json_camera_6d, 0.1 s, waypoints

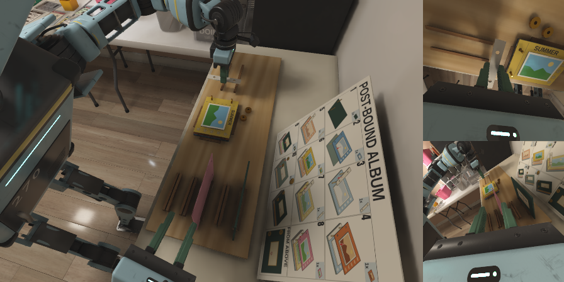R -56 151 424, 31 -58 75, 90 44 -3, 34. L 44 -218 801, 3 57 82, -26 80 -55, 19. Camera 1436, -4 -58 -81
{"right": {"position": [-0.056, 0.151, 0.424], "rotation": [0.311, -0.685, -0.658, 0.899, 0.437, -0.030], "gripper": 0.034}, "left": {"position": [0.044, -0.218, 0.801], "rotation": [0.965, 0.201, -0.170, -0.262, 0.795, -0.546], "gripper": 0.019}}

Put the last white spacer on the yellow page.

{"right": {"position": [-0.053, 0.197, 0.483], "rotation": [0.055, -0.711, -0.701, 0.960, 0.232, -0.159], "gripper": 0.034}, "left": {"position": [0.045, -0.218, 0.801], "rotation": [0.967, 0.196, -0.165, -0.255, 0.797, -0.547], "gripper": 0.000}}
